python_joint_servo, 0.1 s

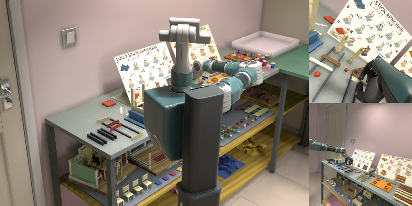R joints 86 63 -98 75 92 -39 -3, 654 -379 72, 6 -1 -100, 97 24 6, 0, tips 17 35 106, 19 55 108, 7 44 65, -10 42 58, -22 41 52. Torso joints 658. Base. Camera -1165 732 1037, 80 -42 -43, -46 -89 1
arm.servo_j([1.506, 1.103, -1.702, 1.312, 1.597, -0.676, -0.048])
arm.gripper.move(0.000)
arm.move_thumb(0.017, 0.035, 0.106)
arm.move_index(0.019, 0.055, 0.108)
arm.move_middle(0.007, 0.044, 0.065)
arm.move_ring(-0.010, 0.042, 0.058)
arm.move_little(-0.022, 0.041, 0.052)
torso.move(0.658)
base.move(0.000, 0.000, 0.000)

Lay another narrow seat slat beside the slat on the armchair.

arm.servo_j([1.555, 1.129, -1.710, 1.501, 1.437, -0.714, 0.176])
arm.move_thumb(0.019, 0.038, 0.104)
arm.move_index(0.019, 0.051, 0.106)
arm.move_ring(-0.011, 0.042, 0.058)
arm.move_little(-0.021, 0.041, 0.052)
